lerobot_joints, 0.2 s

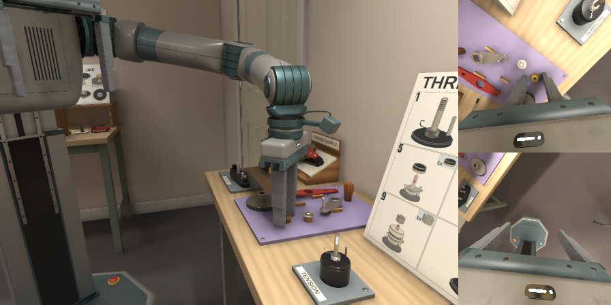R joints 99 20 -80 121 -76 97 -78, 442 -24 286, 0 0 -100, 0 -100 0, 128. L joints 76 33 -90 75 81 -80 51, 704 247 14, 0 0 -100, 14 -99 0, 42. Torso joints 703. Base. Camera 958 -209 289, -64 73 -26, 76 65 -4
{"right_j1.pos": 99.1, "right_j2.pos": 20.2, "right_j3.pos": -80.3, "right_j4.pos": 121.1, "right_j5.pos": -76.1, "right_j6.pos": 96.5, "right_j7.pos": -77.6, "right_grip.pos": 100, "left_j1.pos": 76.2, "left_j2.pos": 33.2, "left_j3.pos": -89.9, "left_j4.pos": 75.1, "left_j5.pos": 80.7, "left_j6.pos": -79.9, "left_j7.pos": 50.5, "left_grip.pos": 33, "t1.pos": 703.2, "forward.pos": 0.0, "left.pos": 0.0, "turn_left.pos": 0.0}

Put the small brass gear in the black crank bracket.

{"right_j1.pos": 99.1, "right_j2.pos": 20.2, "right_j3.pos": -80.3, "right_j4.pos": 121.1, "right_j5.pos": -76.1, "right_j6.pos": 96.5, "right_j7.pos": -77.6, "right_grip.pos": 100, "left_j1.pos": 76.1, "left_j2.pos": 33.2, "left_j3.pos": -89.8, "left_j4.pos": 75.0, "left_j5.pos": 80.7, "left_j6.pos": -79.9, "left_j7.pos": 50.4, "left_grip.pos": 0, "t1.pos": 703.2, "forward.pos": 0.0, "left.pos": 0.0, "turn_left.pos": 0.0}
